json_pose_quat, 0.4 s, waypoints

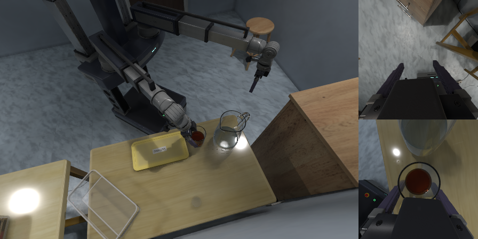R 657 -302 45, 30 17 -94, 50 -87 0, 74. L 793 169 30, 0 0 -100, 0 -100 0, 80. Camera 803 -603 795, -31 40 -86, 85 52 -6
{"right": {"position": [0.657, -0.302, 0.045], "rotation": [0.044, -0.951, -0.255, -0.169], "gripper": 0.074}, "left": {"position": [0.793, 0.169, 0.030], "rotation": [0.000, -1.000, 0.000, 0.001], "gripper": 0.080}}

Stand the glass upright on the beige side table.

{"right": {"position": [0.656, -0.302, 0.044], "gripper": 0.080}}
